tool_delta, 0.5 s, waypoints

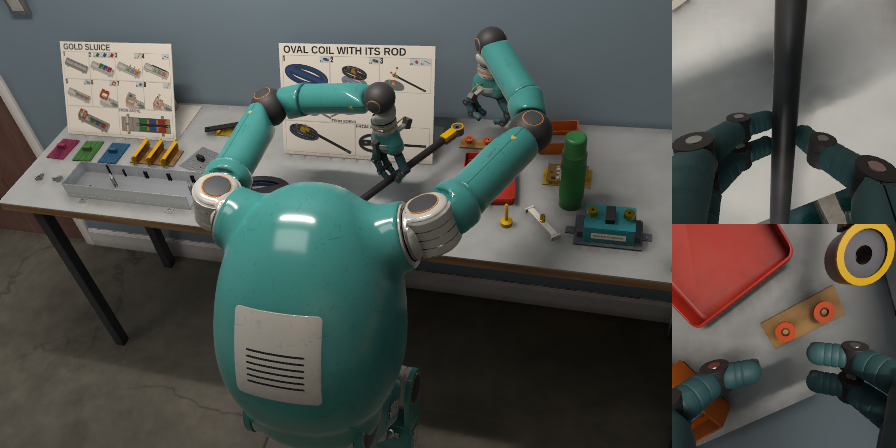R 212 1153 1514, -4 100 1, -73 -4 68, 31, tips 0 -25 129, 12 24 130, -12 24 130. L -47 1149 1341, 3 100 2, 66 -1 -75, 13, tips 0 15 144, 12 -15 146, -12 -14 146. Base. Camera 1234, -11 69 72, 99 16 0

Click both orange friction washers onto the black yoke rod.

R502503528497501510501t500499501i500501500m500501501 L500500500500500500487t500472485i500523489m500523489
